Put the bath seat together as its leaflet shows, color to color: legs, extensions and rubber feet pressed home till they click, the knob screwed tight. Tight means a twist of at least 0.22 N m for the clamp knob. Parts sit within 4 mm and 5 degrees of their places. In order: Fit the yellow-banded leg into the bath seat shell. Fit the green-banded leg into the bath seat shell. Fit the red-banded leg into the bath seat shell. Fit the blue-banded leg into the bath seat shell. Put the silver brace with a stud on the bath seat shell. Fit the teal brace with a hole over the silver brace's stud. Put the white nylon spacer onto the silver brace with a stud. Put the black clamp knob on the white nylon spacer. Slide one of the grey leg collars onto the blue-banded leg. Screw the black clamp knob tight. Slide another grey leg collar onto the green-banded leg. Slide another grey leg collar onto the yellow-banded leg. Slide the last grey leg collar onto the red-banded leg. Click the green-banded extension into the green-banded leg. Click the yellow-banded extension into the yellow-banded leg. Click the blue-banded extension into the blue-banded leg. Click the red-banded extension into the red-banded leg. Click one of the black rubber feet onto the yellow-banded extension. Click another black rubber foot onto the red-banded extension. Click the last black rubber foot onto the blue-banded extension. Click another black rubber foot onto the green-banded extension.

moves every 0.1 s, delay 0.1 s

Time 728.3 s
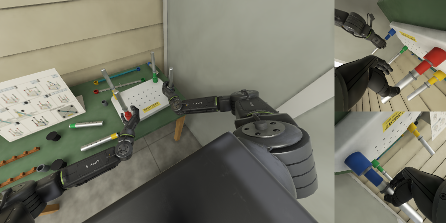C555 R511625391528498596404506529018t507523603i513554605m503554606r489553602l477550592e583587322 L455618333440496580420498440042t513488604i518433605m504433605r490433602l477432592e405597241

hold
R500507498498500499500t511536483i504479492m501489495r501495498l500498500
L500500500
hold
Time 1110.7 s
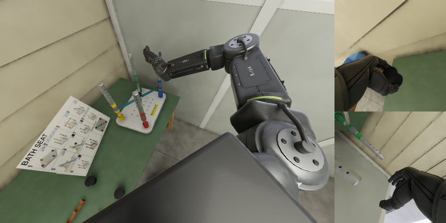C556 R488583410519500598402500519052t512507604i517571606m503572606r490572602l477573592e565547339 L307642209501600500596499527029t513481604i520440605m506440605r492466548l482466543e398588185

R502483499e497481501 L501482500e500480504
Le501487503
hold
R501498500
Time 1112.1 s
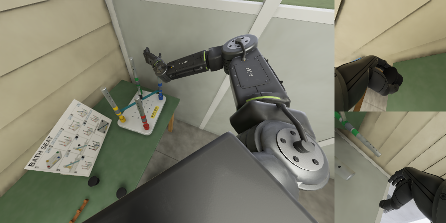C556 R488585410519500598402500519052t512507604i517571606m503572606r490572602l477573592e564548339 L312636217500600500599500515029t513481604i520440605m506440605r492466548l482466543e400588180

L542468556500517499500
L543470558501517499500e495486494
L543471559501517499500e487472494
L544473559501517499500e480458496
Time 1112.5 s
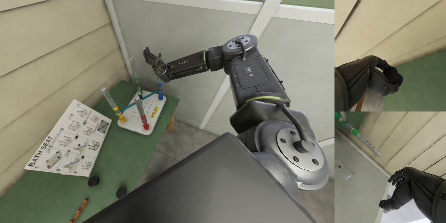C556 R487585410519500598402500519052t512507604i517571606m503572606r490572602l477573592e564548339 L324627235499600500600501497029t513481604i520440605m506440605r492466548l482466543e399585178

L545475559500517499500t501483496i500508498m499509497r500499499l500499499e476452502
L546477559500516499500e476456510
L546478559500516498500e480470517
L545478558501516498500e484484523
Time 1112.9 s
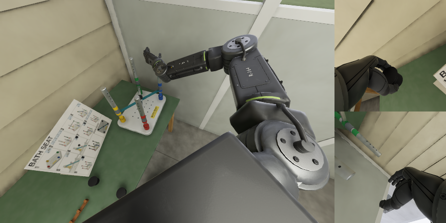C556 R487585410519500598402500519052t512507604i517571606m503572606r490572602l477573592e564548339 L339619256500600499598500478028t513481604i520440605m505440605r492465547l482465542e392572179

L544478558501516499500e487496528
L544478558501516499500e489503533
L545479559501516499500e489505538
L545479560501516499500e490506543
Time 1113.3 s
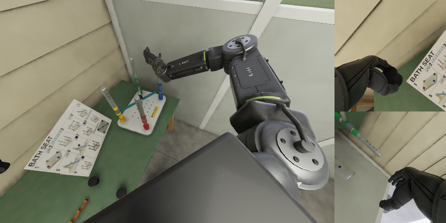C556 R488585410519500598402500519052t512507604i517571606m503572606r490572602l477573592e564548339 L350614271501600500593499464028t513481604i520440605m505440605r492465547l482465542e389571188

L545480561501516500500e490504546
L545480562501516500500e490498549
L545481561501516500500e491493551
L545481561501516500500e492487553
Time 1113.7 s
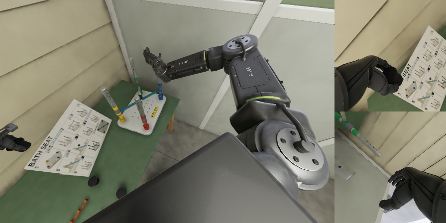C556 R488585410519500598402500519052t512507604i517571606m503572606r490572602l477573592e564548339 L364608290501600500586499449028t513481604i520440605m505440605r492465547l482465542e386572202

L545482561501516500500e494484553
L544482561501516500500e497482556
L544483560500516500500e500480557
L544484560500516500500e503476558
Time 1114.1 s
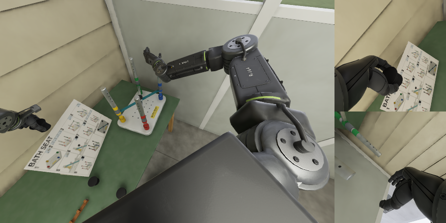C556 R488585410519500598402500519052t512507604i517571606m503572606r490572602l477573592e564548339 L377603309501600500576499436028t513481604i520440605m505440605r492465547l482465542e384567219

L545485560500516500500e506472557
L545485560501516500500e510469557
L545486560501516500500e515468558
L544487561501517500500e520474557
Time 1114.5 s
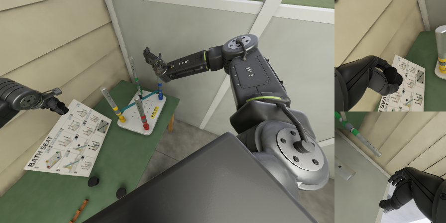C556 R488585410519500598402500519052t512507604i517571606m503572606r490572602l477573592e564548338 L391599328501600499564498423028t513481604i520440605m505440605r492465547l482465542e386558236

L544488561501517500500e525482556
L545490561501518500500e531491558
L545493561501518500500e536497557
L545497561502519500500e540503554
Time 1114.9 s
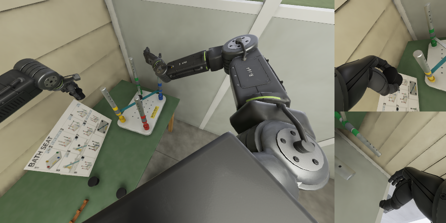C556 R488585410519500598402500519052t512507604i517571606m503572606r490572602l477573592e564548338 L404596347501600499549498413028t513481604i520440605m505440605r492465547l482465542e395553253

L542503556502519499500e541508548
L534509544502517499500e536512538
L524513530501513500500
L513511515501508500500
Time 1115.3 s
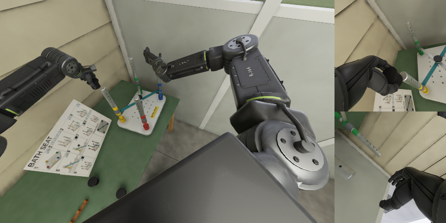C556 R488585410519500598402500519052t512507604i517571606m503572606r490572602l477573592e564548338 L415598363501600499532498405028t513481604i520440605m505440605r492465547l482465542e405555266

L506507506
hold
hold
hold
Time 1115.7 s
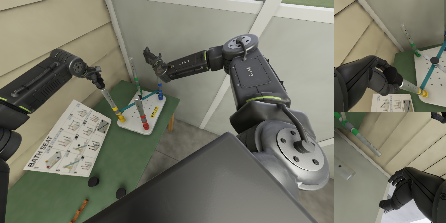C556 R488585410519500598402500519052t512507604i517571606m503572606r490572602l477573592e564548338 L416600365501600499529499404028t513481604i520440605m505440605r492465547l482465542e407556268

hold
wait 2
L499500497
hold
hold
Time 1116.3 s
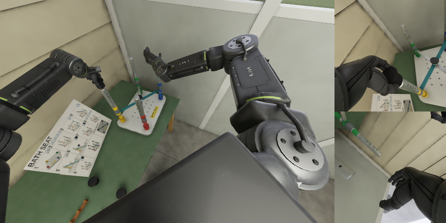C556 R488585410519500598402500519052t512507604i517571606m503572606r490572602l477573592e564548338 L416600365501600499529499404028t513481604i520440605m505440605r492465547l482465542e407556268

L500499497
hold
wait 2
L499502499502501501500
L499505499504502502500
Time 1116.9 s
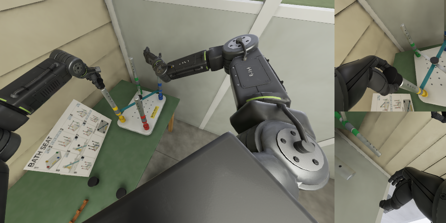C556 R488585410519500598402500519052t512507604i517571606m503572606r490572602l477573592e564548338 L416600364501600500529499404028t513481604i520440605m505440605r492465547l482465542e407556267

L499508499
L500510498
L500511498
L500510498501500500500
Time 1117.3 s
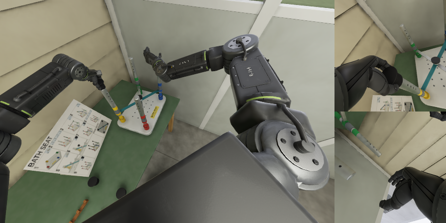C556 R488585410519500598402500519052t512507604i517571606m503572606r490572602l477573592e564548338 L416603365500600503527503404030t512482604i521439605m505439605r492465547l482465542e406558266

L500507499
Lt502482496i498510498r499499500
L500502499
hold
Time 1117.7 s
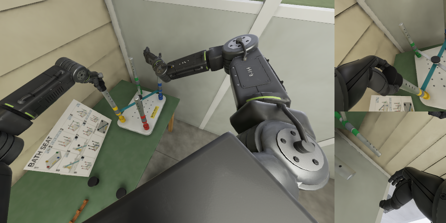C556 R488585410519500598402500519052t512507604i517571606m503572606r490572602l477573592e564548338 L416605365500600503527503404033t513484604i520438605m505438605r491464547l482465542e406560266

hold
hold
L500506498t503470490i498516496m500516494l500500501
L500512498t504463485i498520494m500519492
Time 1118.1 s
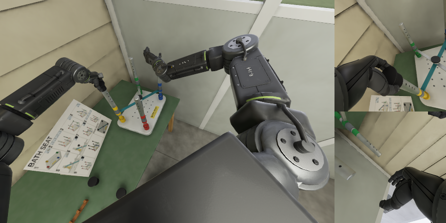C556 R488585410519500598402500519052t512507604i517571606m503572606r490572602l477573592e564548338 L416605365500600503527503404033t513484604i520438605m505438605r491464547l482465543e406560266

L500515498
L500514498
L500512498i497520494m500520492
L500512498
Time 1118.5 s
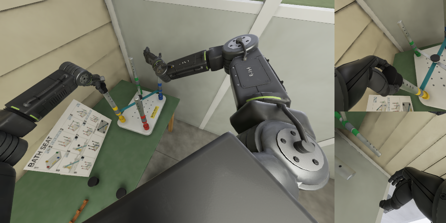C556 R488585410519500598402500519052t512507604i517571606m503572606r490572602l477573592e564548338 L416609365500600504527504404032t513483604i521438605m505438605r491464547l481465543e407562266

L500514498
L499517499
L499517499t504463485m499519493
hold
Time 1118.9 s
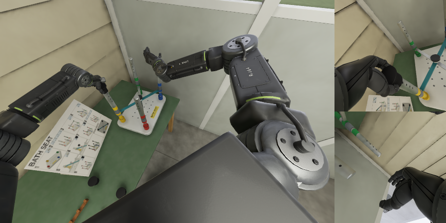C555 R487584411519500598402500519052t512507604i517571606m503572606r490572602l477573592e563548339 L415611366499600505527505404032t513483604i521439605m506438604r491464547l481465543e407563268

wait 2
L499509498
L499504498
L499500498
L499496498
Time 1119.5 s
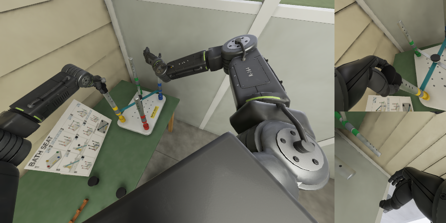C556 R487585411519500598402500519052t512507604i517571606m503572606r490572602l477573592e563548339 L415610366499600504527504404032t513483604i521439605m506438605r491464547l481465543e407563267

L499495498
hold
hold
hold
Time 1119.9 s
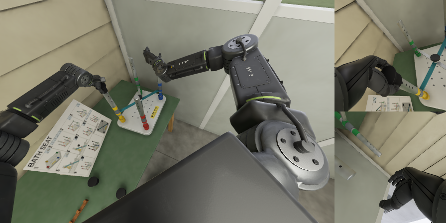C556 R488585410519500598402500519052t512507604i517571606m503572606r490572602l477573592e564548338 L416610365499600504527504404032t513483604i521439605m506438605r491464547l481465543e407563266

hold
Lt501480495i498510498m499510497
Lt499500500i500501500m500501500
Lt500501500i500499500m500499500
L500497498t500501500i500498500m501499500
Lt500501500i500498500m500498500
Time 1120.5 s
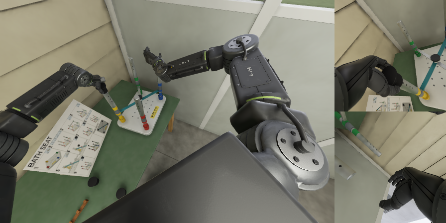C556 R488585410519500598402500519052t512507604i517571606m503572606r490572602l477573592e564548338 L416609365499600504527504404037t513486604i521437605m505436605r491464547l481465543e407562266

Lt500501500i500498500m500497500
Lt500508500i500491500m500492500r500500501l501501502
Lt500513500i499486500m500487500r500502505l500501503
Lt500513500i499486500m500487500r500501504l501502504
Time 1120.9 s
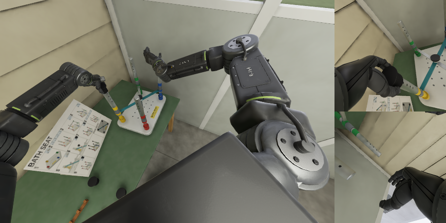C556 R488585410519500598402500519052t512507604i517571606m503572606r490572602l477573592e564548338 L416609365500600503527503404052t513493604i521428605m506428605r491465549l482465545e407562266

Li499492500m500492500l500500503
Lr501501503l500500501
Lt499501500l500500501
L500493498r500501503l500500501
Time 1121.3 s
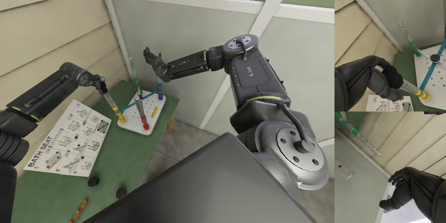C556 R488585410519500598402500519052t512507604i517571606m503572606r490572602l477573592e564548338 L416609365500600503527503404068t513501604i520420605m506420605r492466554l482466548e407562266

L500481498l501501503e499487501
L499468498e498482501
L498458497r500500501l500500501
L490457491501497500500l500501500
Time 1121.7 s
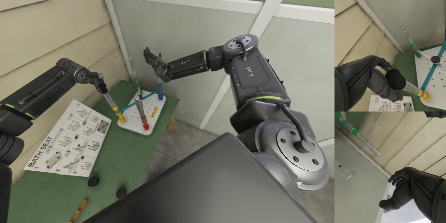C556 R488585410519500598402500519052t512507604i517571606m503572606r490572602l477573592e564548338 L416602365500600503527503404068t512501604i520420605m506420605r492467555l482467550e406558266

L476463481502492499500
R500499498 L463481469502488498500l501500500
L456501458502487497500
L457520450502487498500e467511454
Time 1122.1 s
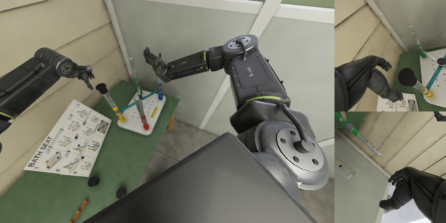C556 R488585410519500598402500519052t512507604i517571606m503572606r490572602l477573592e564548338 L407594358501600506537505407068t512501604i520420605m506420605r492467555l482467550e399555259

L462532445502488499500e469516451
L468539442501490500500e472516448
L473542440501491500500e476517447
L478543439500493500500
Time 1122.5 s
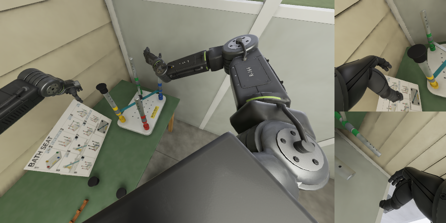C556 R488585410519500598402500519052t512507604i517571606m503572606r490572602l477573592e565548338 L396605341500600508547507412068t512501604i520420605m506420605r492467556l483467550e389560243

L481543437500494500500
L485543436
L488543436499497501500
L491543435
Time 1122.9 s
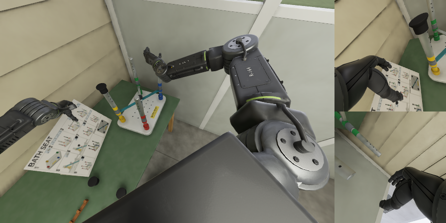C556 R488585410519500598402500519052t512507604i517571606m503572606r490572602l477573592e565548338 L391618322499600509552508415068t512501604i520420605m506420605r492467556l483467550e385565225

L494543436499499501500
L496543436499500501500
L498544436498501501500
L501545437
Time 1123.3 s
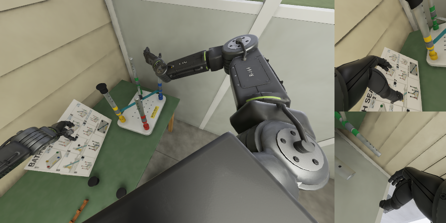C556 R488585410519500598402500519052t512507604i517571606m503572606r490572602l477573592e564548339 L389631303498600508552508415068t512501604i520420605m506420605r492467556l483467550e384567209

L503547438497502500500e503500462
L505548440497503500500e504500467
L506550442497504500500
L507553445497504499500
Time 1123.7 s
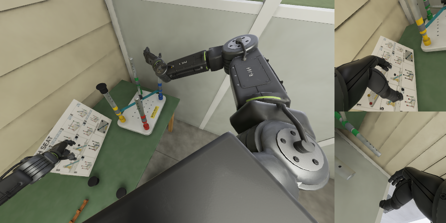C556 R488585410519500598402500519052t512507604i517571606m503572606r490572602l477573592e564548339 L390648283498600505550506413068t512501604i520420605m506420605r492467556l483467550e385567198

L507556448497504499500
L508559452497504499500
L508562456498504499500
L509565462498504499500
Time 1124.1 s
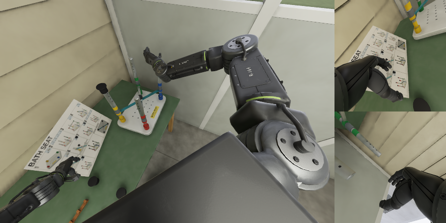C556 R488585410519500598402500519052t512507604i517571606m503572606r490572602l477573592e564548339 L391664270499600503547503412068t512501604i520420605m506420605r492467556l483467550e387571193

L508568467498504499500
L507564473498503499500e512534509
L506554479
L504538486499501500500
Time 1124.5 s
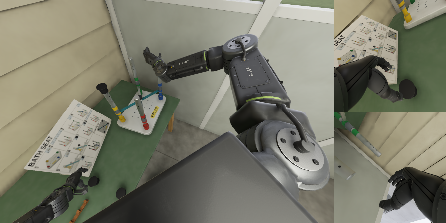C556 R488585410519500598402500519052t512507604i517571606m503572606r490572602l477573592e564548339 L393686260500600501543501410068t512501604i520420605m506420605r492467556l483467550e391582194

L504522492
L502510496
hold
hold
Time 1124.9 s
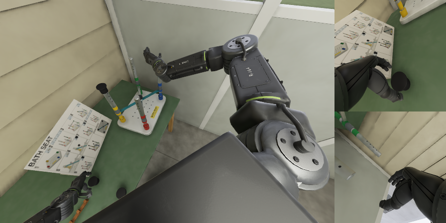C556 R488585410519500598402500519052t512507604i517571606m503572606r490572602l477573592e564548339 L394690259500600500543500410068t512501604i520420605m506420605r492467556l483467550e392585195

hold
hold
hold
L501499500
L501499501
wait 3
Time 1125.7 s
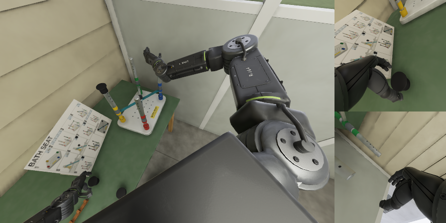C556 R488585410519500598402500519052t512507604i517571606m503572606r490572602l477573592e564548339 L394690259500600500543500410068t512501604i520420605m506420605r492467556l483467550e392585195

L501508500
L501517500
L501525500
L501528499
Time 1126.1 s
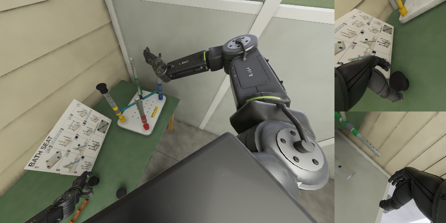C556 R488585410519500598402500519052t512507604i517571606m503572606r490572602l477573592e564548339 L394694260500600500543500410068t512501604i520420605m506420605r492467556l483467550e394588197

L501524499
L501519499
L501511499
hold
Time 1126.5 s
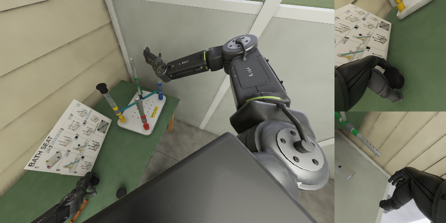C556 R488585410519500598402500519052t512507604i517571606m503572606r490572602l477573592e564548339 L394701260500600500543500410068t512501604i520420605m506420605r492467556l483467550e397594198

hold
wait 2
Lt500494500i500506500m500505500
hold
Lt500494500i500506500m500505500
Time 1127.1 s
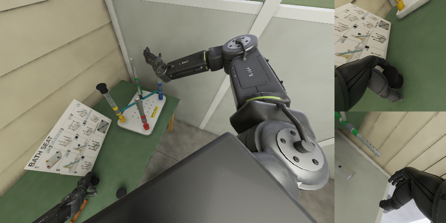C556 R488585410519500598402500519052t512507604i517571606m503572606r490572602l477573592e564548339 L394701259500600500543500410063t512498604i520423605m506423605r492467556l483467550e398594198

Lt500494500i500506500m500505500
Lt500494500i500506500m500505500
Lt500495500i500506500m500505500
Lt500495500i500505500m500505500
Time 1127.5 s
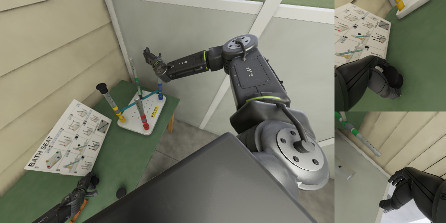C556 R488585410519500598402500519052t512507604i517571606m503572606r490572602l477573592e564548339 L394701259500600500543500410049t512491604i520431605m506429605r492467556l483467550e398594198

Lt500495500i500505500m500505500
Li500505500m500505500
Lt500496500i500505500m500505500
Lt500501500i500499500m500505500
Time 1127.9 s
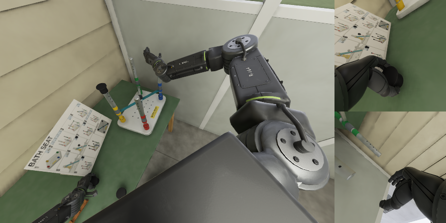C556 R488585410519500598402500519052t512507604i517571606m503572606r490572602l477573592e564548339 L394701259500600500543500410038t512487604i520436605m506435605r492467556l483467550e398594198

Li500499500m500505500
Lt500496500i500502500m500502500
Lt501487498i499507499m500504498r500500498l500500499
Lt501486498l500500498
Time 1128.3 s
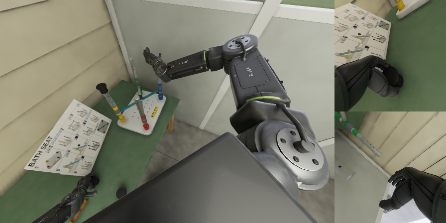C556 R488585410519500598402500519052t512507604i517571606m503572606r490572602l477573592e564548339 L394701260500600500543500410037t512487604i520436605m506437606r492467555l483467550e398594198

Lt501490498r500500497
L501498499t501490498i500506499m500506498l500500498
L501495500t501488498i500507499m499507498r500500498l501500498
L500492500r500500498
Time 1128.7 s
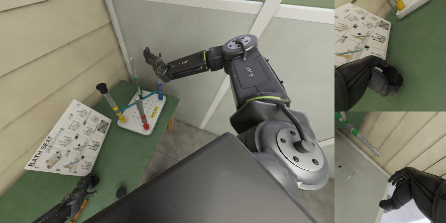C556 R488585410519500598402500519052t512507604i517571606m503572606r490572602l477573592e564548339 L394701259500600500543500410033t513484604i520438605m506438605r492467553l482467547e397594198

L500489500t500486498i499508499m499508498r500500498l500500498
L500485499i499508499r500500498l500500498
L500478499t501485497m500508498r500500498
L500473499i499508498r500500498l500499498
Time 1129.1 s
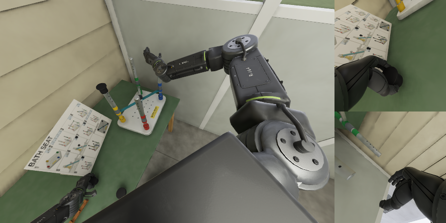C556 R488585410519500598402500519052t512507604i517571606m503572606r490572602l477573592e564548339 L394698259500600500543500410031t512483604i520439605m505439605r492467550l482467545e395591197

L500471499i499508498m500508498r500499498
L501476499t502484496i499509498m500509497
Lt502483496l500499499
Lt502482496i499509498r500499499
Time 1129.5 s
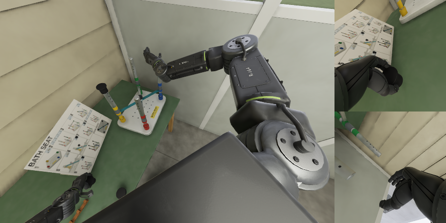C556 R488585410519500598402500519052t512507604i517571606m503572606r490572602l477573592e564548339 L394689259500600500543500410030t512482604i520440605m505439605r492466548l482466543e393585195

L500497500m500509497
Li499510498
Lr499499499
hold
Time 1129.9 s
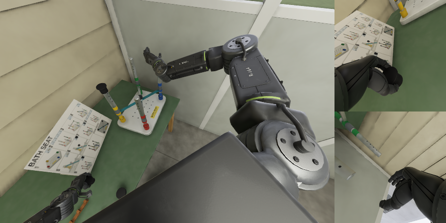C556 R488585410519500598402500519052t512507604i517571606m503572606r490572602l477573592e564548339 L394689259500600500543500410029t512481604i520440605m505439605r492465547l482465543e392585195

L502493502500501500500e496494504
L505482505500502500500
L511468512500504500500
L519455521500507500500
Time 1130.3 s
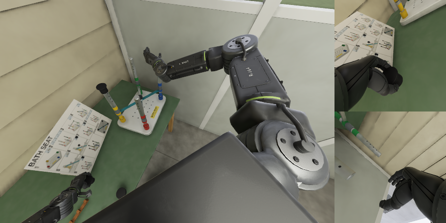C556 R488585410519500598402500519052t512507604i517571606m503572606r490572602l477573592e564548339 L395686261500600500542500409028t512481604i520440605m506440605r491465547l482465543e391582195

L525448529500508500500
L530445535500509499500
L533445538500509499500
L535446540500509499500
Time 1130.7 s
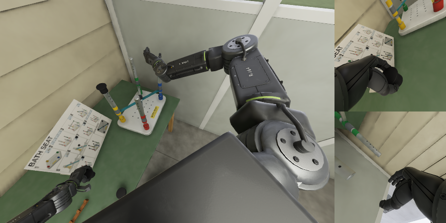C556 R488585410519500598402500519052t512507604i517571606m503572606r490572602l477573592e564548339 L403669271500600500534500406028t512481604i520440605m506440605r491465547l482465543e388575197

L535447541500509500500e492488524
L536448542500510500500
L536449543500510500500
L537450543500509500500
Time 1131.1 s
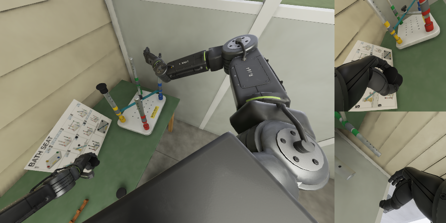C556 R488585410519500598402500519052t512507604i517571606m503572606r490572602l477573592e564548339 L412655282500600500526500403028t512481604i520440605m506440605r491465547l482465543e385572204

L537451544500509500500
L538451544500509499500
L538452545500509499500
L538453545500509500500e503490552
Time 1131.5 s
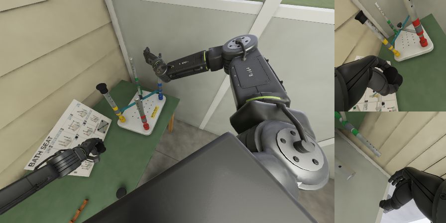C556 R488585410519500598402500519052t512507604i517571606m503572606r490572602l477573592e564548339 L423640296500600500516500401028t512481604i520440605m506440605r491465547l482465543e385571216

L538453545500509500500
L538454545501510500500
L539454546501510500500
L539455546501510500500
